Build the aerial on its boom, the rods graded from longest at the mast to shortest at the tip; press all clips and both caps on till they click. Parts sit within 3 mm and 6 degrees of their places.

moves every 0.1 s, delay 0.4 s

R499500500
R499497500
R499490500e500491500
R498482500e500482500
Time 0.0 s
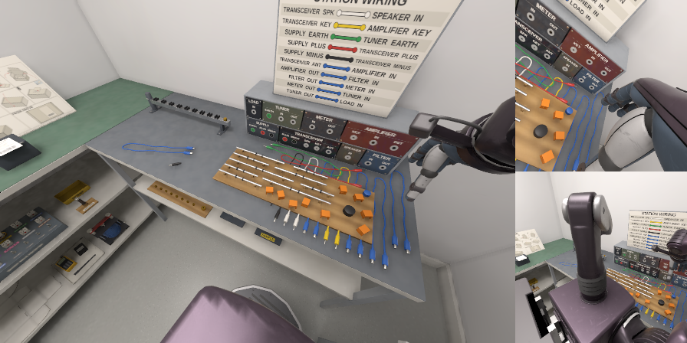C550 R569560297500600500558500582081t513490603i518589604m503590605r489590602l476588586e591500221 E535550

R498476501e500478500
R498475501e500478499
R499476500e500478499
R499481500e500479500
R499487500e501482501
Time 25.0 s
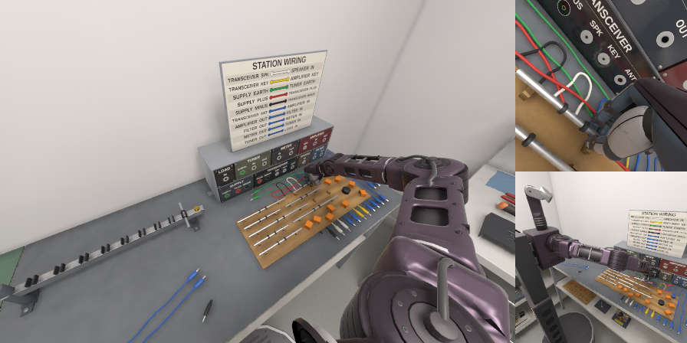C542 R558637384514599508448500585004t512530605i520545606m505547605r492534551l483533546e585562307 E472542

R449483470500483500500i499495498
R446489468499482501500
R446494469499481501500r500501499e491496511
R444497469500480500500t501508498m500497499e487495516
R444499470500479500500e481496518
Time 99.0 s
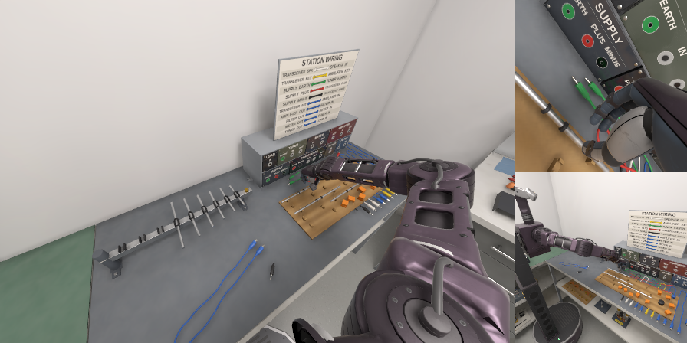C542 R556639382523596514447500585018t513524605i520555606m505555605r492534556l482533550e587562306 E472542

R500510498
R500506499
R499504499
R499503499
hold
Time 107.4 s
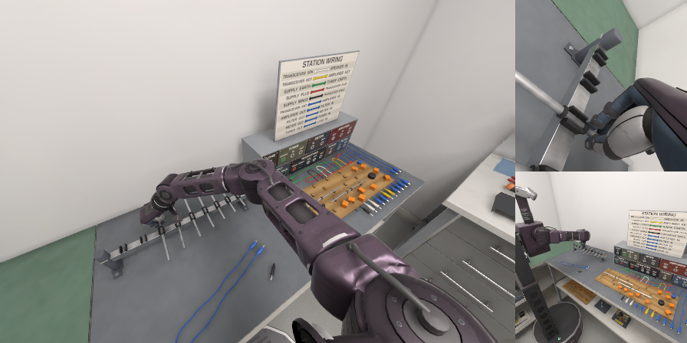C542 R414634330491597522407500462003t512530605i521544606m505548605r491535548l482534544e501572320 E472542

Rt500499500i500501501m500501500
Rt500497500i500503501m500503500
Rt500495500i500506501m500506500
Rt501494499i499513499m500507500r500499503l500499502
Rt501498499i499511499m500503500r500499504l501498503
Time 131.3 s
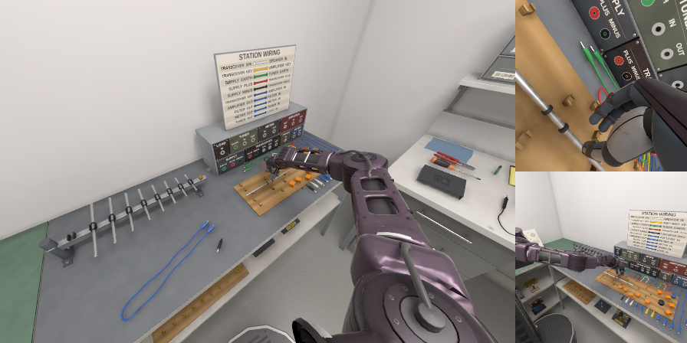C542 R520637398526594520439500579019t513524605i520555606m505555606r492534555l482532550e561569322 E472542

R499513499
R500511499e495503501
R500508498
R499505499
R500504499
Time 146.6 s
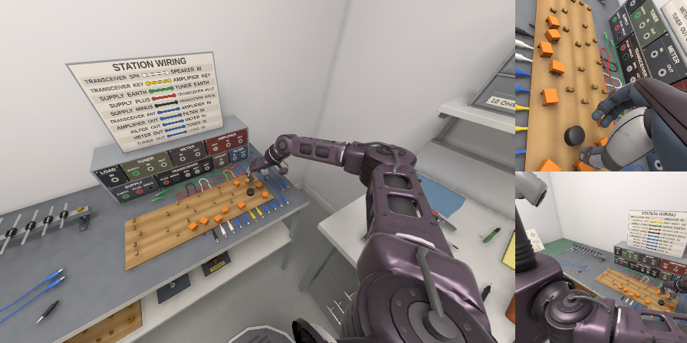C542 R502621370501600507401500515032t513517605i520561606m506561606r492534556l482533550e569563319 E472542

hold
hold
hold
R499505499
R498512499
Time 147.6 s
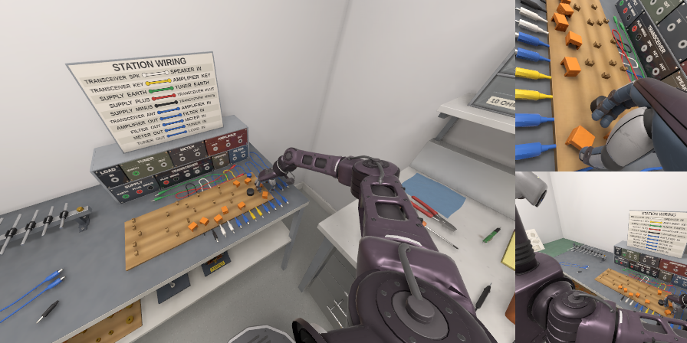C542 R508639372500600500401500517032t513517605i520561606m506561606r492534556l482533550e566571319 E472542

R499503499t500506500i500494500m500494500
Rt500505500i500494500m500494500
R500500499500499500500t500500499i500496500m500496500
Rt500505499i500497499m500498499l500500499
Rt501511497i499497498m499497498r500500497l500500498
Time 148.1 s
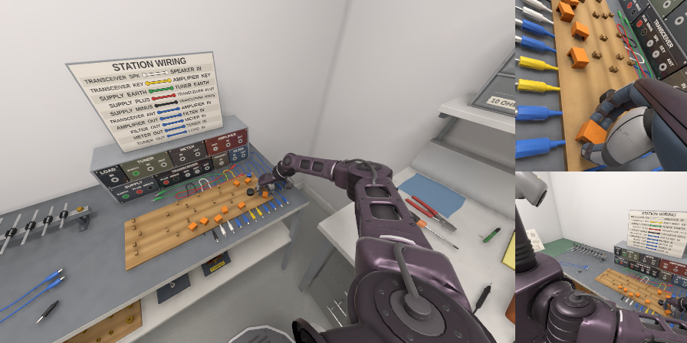C542 R508644372500600500401500517022t513522605i520556606m506556606r492534556l482533550e564574319 E472542

Rl501500498
Rt501511497i499495499m500495498l501500498
R499498499r500500498l501500498
R499490499r500500498
R499481499r500500498l500500498
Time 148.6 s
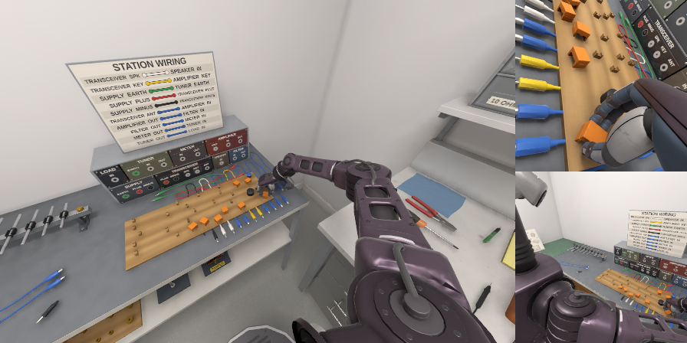C542 R508644372500600500401500516018t513523605i520554605m505554605r492534554l482533549e564574319 E472542

R498470499500501500500
R494463500500504500500r500500498l500500498
R482460502500510500500
R469461504500516499500e493477507
R456469506500522499500r500501498l500501498e483476510
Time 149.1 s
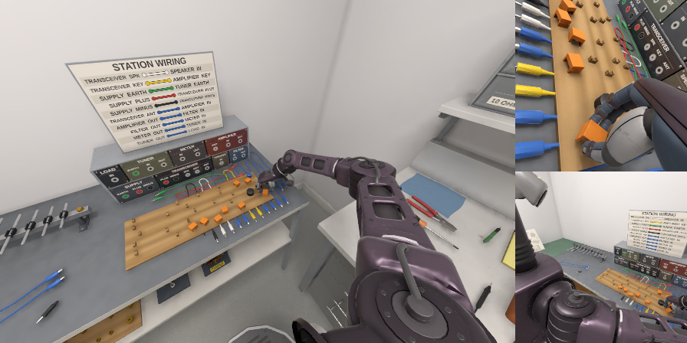C542 R508639372500600500401500516018t513524604i520554606m506554605r492534551l482533546e565572319 E472542

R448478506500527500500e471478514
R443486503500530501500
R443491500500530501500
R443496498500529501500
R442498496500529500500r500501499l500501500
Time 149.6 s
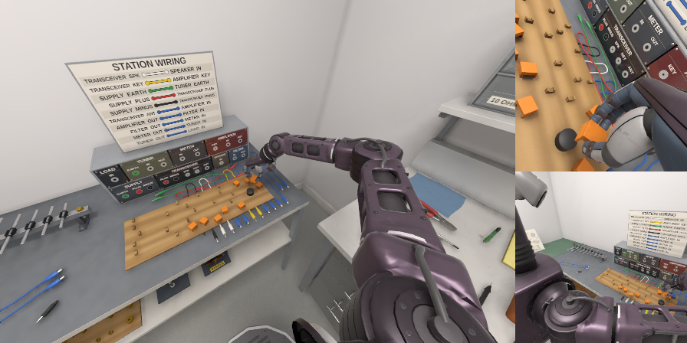C542 R493620375501600500410501543018t513524604i520554606m506554605r492534548l482534544e563561322 E472542

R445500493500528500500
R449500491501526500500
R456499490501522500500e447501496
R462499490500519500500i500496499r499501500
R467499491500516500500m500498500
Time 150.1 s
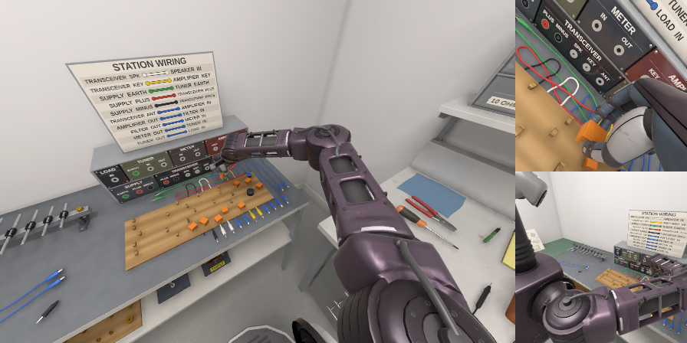C542 R463617375500600499444501583018t513524604i520554606m506554605r492535547l482535543e539555328 E472542

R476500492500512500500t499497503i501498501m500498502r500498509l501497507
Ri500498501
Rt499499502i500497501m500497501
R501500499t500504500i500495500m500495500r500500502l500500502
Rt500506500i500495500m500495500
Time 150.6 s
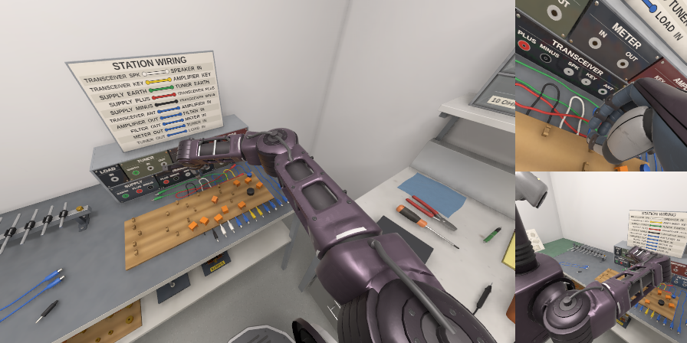C542 R442617370501600499477501597003t514533602i520548604m506549604r491536547l482535543e512556326 E472542

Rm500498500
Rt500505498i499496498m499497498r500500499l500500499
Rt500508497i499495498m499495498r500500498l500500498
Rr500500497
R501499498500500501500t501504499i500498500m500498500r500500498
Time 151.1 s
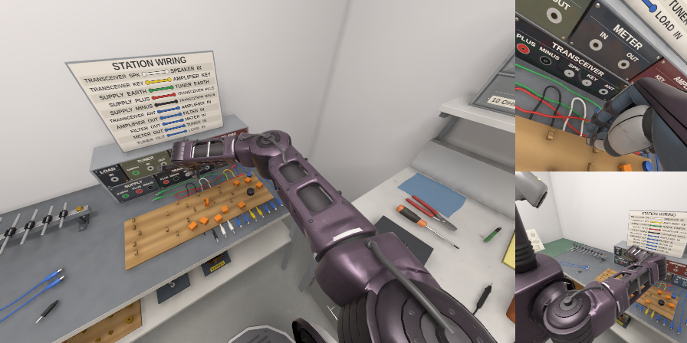C542 R440617370500600500480501598000t513534605i520543606m506543606r492534556l482532550e508557325 E472542

R503499496499500506500t500497500i501505501m501506500r499500500
R505500494498499512500t500486501i501514501m501516501r500500502l500500501
R509502492496498517500t500481500i500519500m500520500
R511503491495498521500t500484500i500516499l500500501
R512507489495498524500i499509499r500500501l500500501
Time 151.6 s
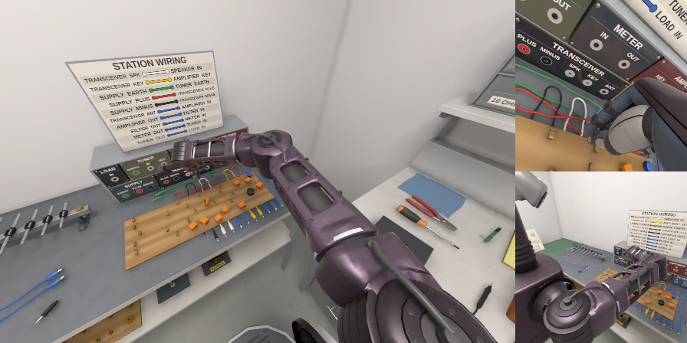C542 R441617370499600499479500598000t513535604i521542606m505542606r492534553l482532548e509557325 E472542

R512513488494498525500
R511520489494498523500
R509526491495498519500
R506528493496498513500e515525494
R504526496498499507500e506519495
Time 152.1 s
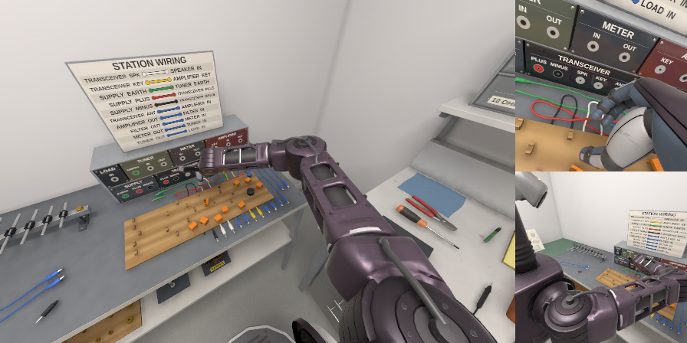C542 R445619365463593491476500597033t513517605i521562605m505563605r492533555l482532550e528562328 E472542

R501520497500500503500e501515496
R500515498
hold
R500502499500500500500
hold
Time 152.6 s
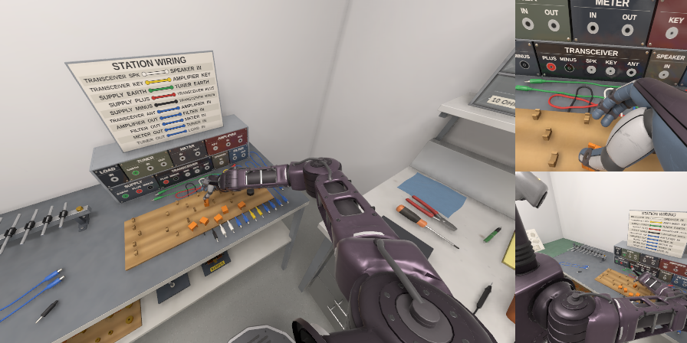C542 R448632362441579484474500596034t513516605i520563605m505563605r492533555l482532550e540575326 E472542

hold
R499500498500503500500
R498500497500506500500
R498503498500506500500
R499506498500504500500
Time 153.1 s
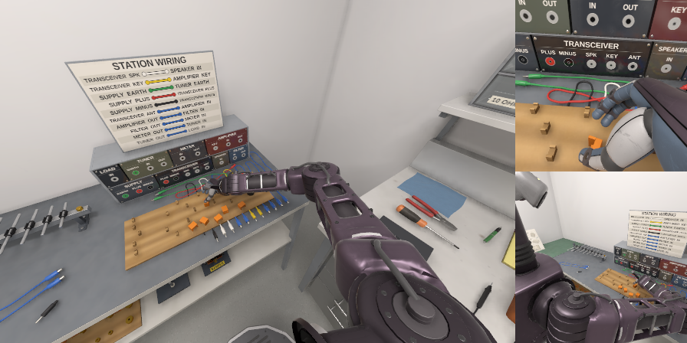C542 R448635362441579484474500596034t513516605i520563605m505563605r492533555l482532550e540578325 E472542

R500508499
R500511498
R499511499
R499510499
R500508499
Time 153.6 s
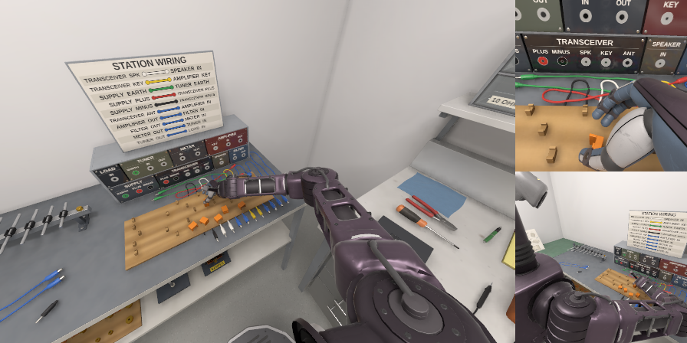C542 R447637362440579488481500598034t513516605i520563605m505563605r492533555l482532550e539582324 E472542

R500506499t500506500i500495500m500495500
R500504499
R500503498t500506500i500495500m500495500
R499502498t500505500i500495500m500495500
Rt500499500i500495500m500499500
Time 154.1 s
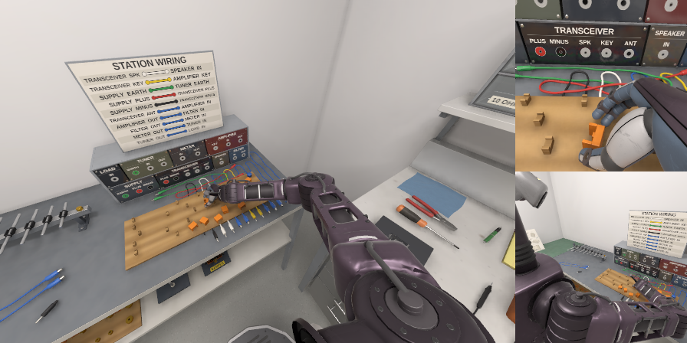C542 R447643362440579488481500598034t513516605i520562605m505563605r492533555l482532550e538585322 E472542

Rt500504499i499499500m500498499
Rt500509498i499498499m500497498r500501498l501501499
Rt501514496i499496498m500495498r500500497l501500498
Rl501500498
Rt501512497i499494499m500494498r500500498l501500498
Rr500500498l501500498
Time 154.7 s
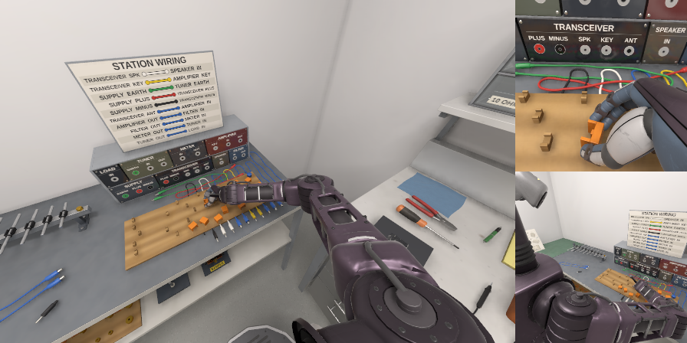C542 R447644361440579488481500598024t513520605i520556606m505557606r492533555l482532550e538587322 E472542

R500499500r500500498l500500498
hold
Rr500500498l500500498
R500500499
hold
Rt500512497r500501498l500501499
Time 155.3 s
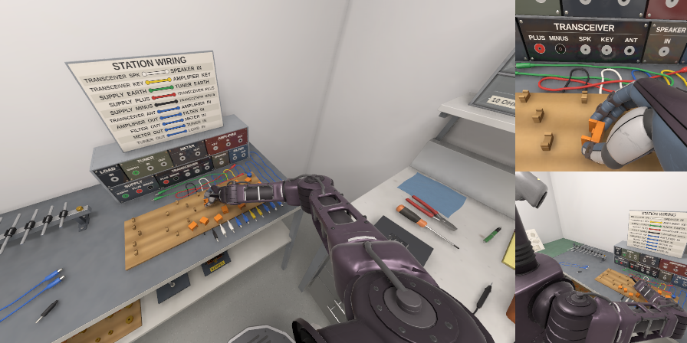C542 R447644361440579488481500598022t513523604i520557605m505557605r492534551l483533546e538587322 E472542

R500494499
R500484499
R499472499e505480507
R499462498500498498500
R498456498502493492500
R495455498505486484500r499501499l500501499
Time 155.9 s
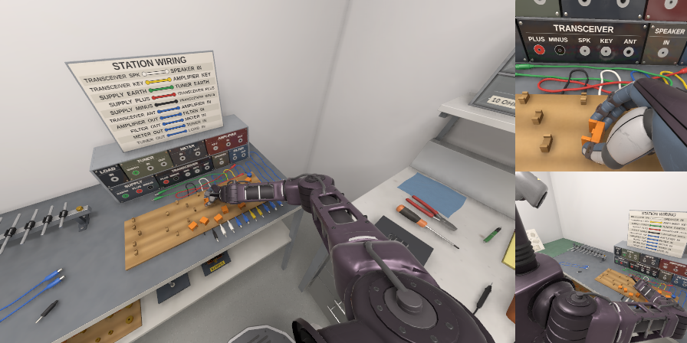C542 R447642362440579488481500598022t513523604i520556605m505557605r492534548l482534544e538586322 E472542

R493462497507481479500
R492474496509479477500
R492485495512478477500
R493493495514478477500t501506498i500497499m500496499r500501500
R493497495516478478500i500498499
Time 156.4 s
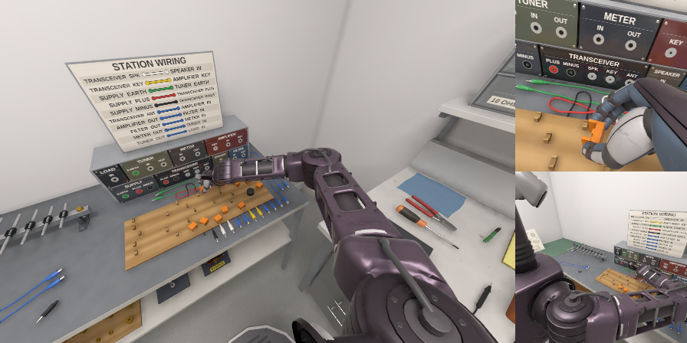C542 R446622361455588485468499595022t512523604i520556605m505557605r492535547l482534543e538569327 E472542

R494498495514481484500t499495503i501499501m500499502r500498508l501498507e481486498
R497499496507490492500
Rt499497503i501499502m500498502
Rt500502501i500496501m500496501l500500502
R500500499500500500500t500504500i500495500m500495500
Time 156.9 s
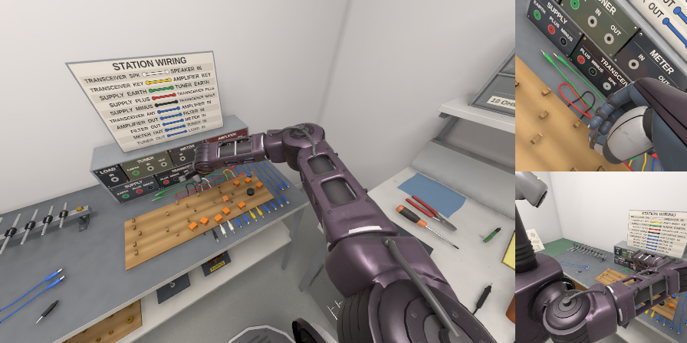C542 R444617360498600499433500574002t513535601i519550604m505550603r491536547l482535543e525554328 E472542

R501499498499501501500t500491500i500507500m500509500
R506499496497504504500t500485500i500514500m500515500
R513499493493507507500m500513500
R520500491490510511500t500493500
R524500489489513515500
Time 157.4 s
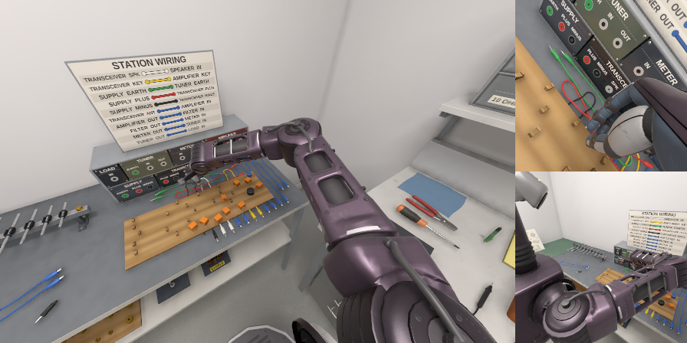C542 R444616360502600502429500571002t512532605i520546606m505546605r491533555l482533550e523552328 E472542

R528500486487516518500
R529500485487517519500
R526501485489515518500
R523501486491513517500
R519501488494511515500
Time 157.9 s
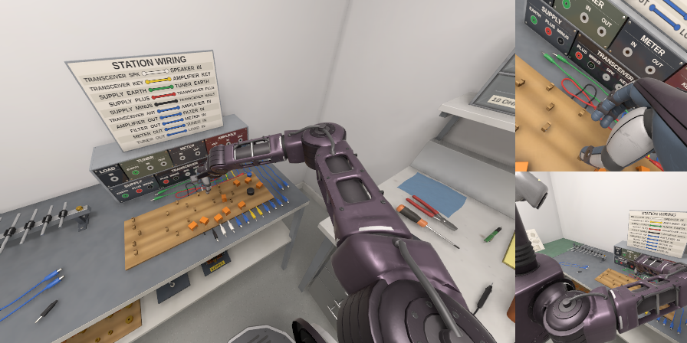C542 R453616355482598488443499582031t512518605i520561606m505561606r491533555l482533550e536554329 E472542

R515501490495510512500
R511501491496508510500
R507500494498505507500
R504500496
R501500498
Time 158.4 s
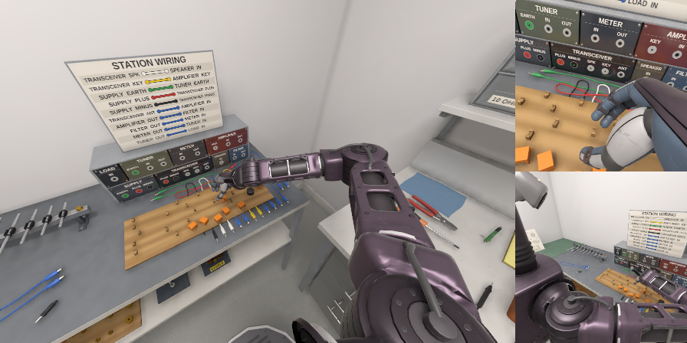C542 R465616348449584482466500594031t512517605i520561606m505561606r491533555l482533550e559564324 E472542

R499500499500500500500
hold
R499500499
B502499500
B512497498
B527494496
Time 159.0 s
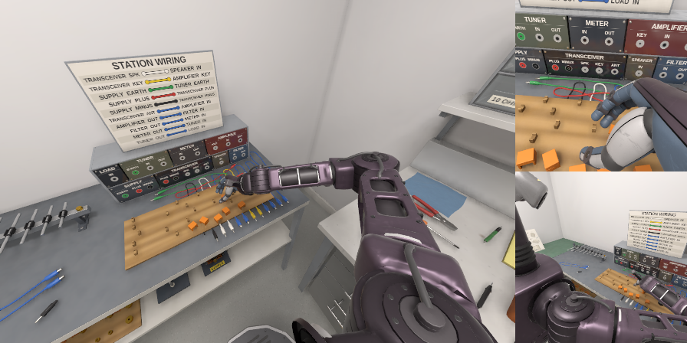C542 R468616347441579483472500596031t512517605i520561606m505561606r491533555l482533550e565568320 E472542

B538491494
B541490494
B534492495
B519496497
hold
hold
